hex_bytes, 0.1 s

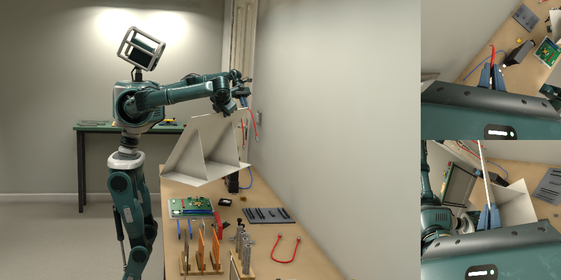R 72 273 1687, 12 61 78, 70 51 -50, 3. L 216 332 2296, 31 83 -46, -82 -1 -57, 6. Base. Camera 740, 1 23 97, 100 -5 0

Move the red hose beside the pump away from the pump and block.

800800800800800800FFF800800800800800800F75800800800
